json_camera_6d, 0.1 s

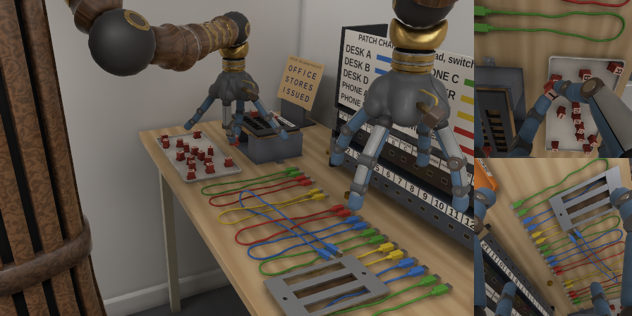R 259 32 727, 0 91 42, -69 -31 66, 195, tips 0 -110 179, 109 0 179, 0 109 179, -109 0 179. L -8 -64 1199, 0 91 42, -31 40 -86, 13, tips 0 15 179, 141 0 162, 0 -17 179, -137 0 165. Camera 550, 0 -91 -42
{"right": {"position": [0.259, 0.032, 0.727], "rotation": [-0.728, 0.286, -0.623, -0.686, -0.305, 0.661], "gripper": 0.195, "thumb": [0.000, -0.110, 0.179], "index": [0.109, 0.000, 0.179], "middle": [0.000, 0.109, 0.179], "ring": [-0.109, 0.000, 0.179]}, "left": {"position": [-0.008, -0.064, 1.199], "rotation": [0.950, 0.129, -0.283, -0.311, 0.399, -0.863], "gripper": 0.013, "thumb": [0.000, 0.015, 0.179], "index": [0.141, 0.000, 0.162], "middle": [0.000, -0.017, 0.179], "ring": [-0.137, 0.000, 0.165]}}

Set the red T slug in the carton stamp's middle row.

{"right": {"position": [0.259, 0.032, 0.727], "rotation": [-0.728, 0.287, -0.623, -0.686, -0.304, 0.661], "gripper": 0.195, "thumb": [0.000, -0.110, 0.179], "index": [0.109, 0.000, 0.179], "middle": [0.000, 0.109, 0.179], "ring": [-0.109, 0.000, 0.179]}, "left": {"position": [0.007, -0.085, 1.211], "rotation": [0.744, 0.279, -0.607, -0.668, 0.314, -0.675], "gripper": 0.000, "thumb": [0.000, 0.013, 0.178], "index": [0.141, 0.000, 0.162], "middle": [0.000, -0.014, 0.178], "ring": [-0.141, 0.000, 0.162]}}
